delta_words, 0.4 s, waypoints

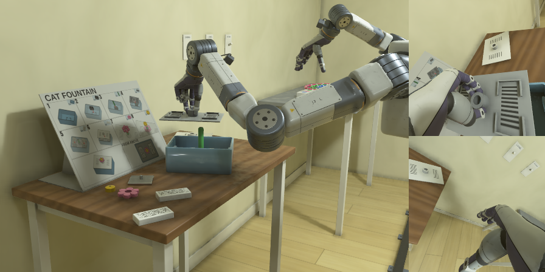R 417 135 1654, 0 100 0, -68 0 73, 96, tips 15 -12 123, 21 106 124, 4 106 125, -13 107 122, -28 104 102. L -36 247 1334, 0 100 0, 42 0 -91, 25, tips 14 -27 124, 24 -67 125, 6 -66 125, -10 -43 56, -22 -42 51. Base. Camera 434, 0 24 97, 100 0 0

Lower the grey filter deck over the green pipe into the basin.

R right 1t500500500 L left 3 down 2 near 4 tipaway 0 close 14t502481495i498511497m500508497r500500500l501501501 B500500500
